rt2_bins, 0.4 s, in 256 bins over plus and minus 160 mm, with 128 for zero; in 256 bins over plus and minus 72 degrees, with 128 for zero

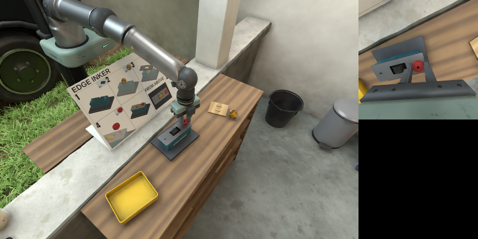R 762 2 81, 0 0 -100, 32 95 0, 28. Base. Camera 1079 -460 732, -40 53 -75, 80 60 0

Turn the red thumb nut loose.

0 128 128 128 127 128 128 161 128 128 128
